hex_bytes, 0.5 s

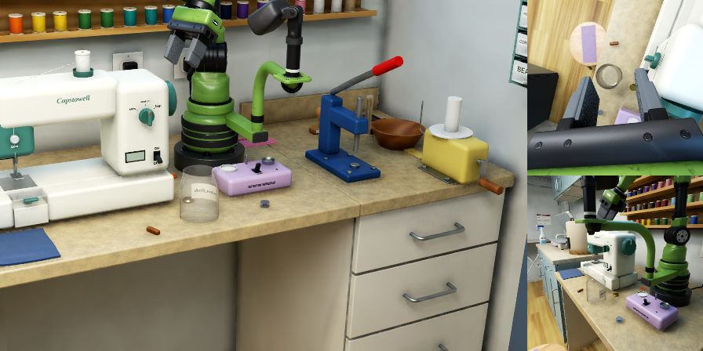R -151 437 1779, -30 82 -49, -82 3 56, 45. Camera 781, 1 36 93, 100 -4 0

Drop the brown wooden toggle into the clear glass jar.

94E739B72510783B5086B
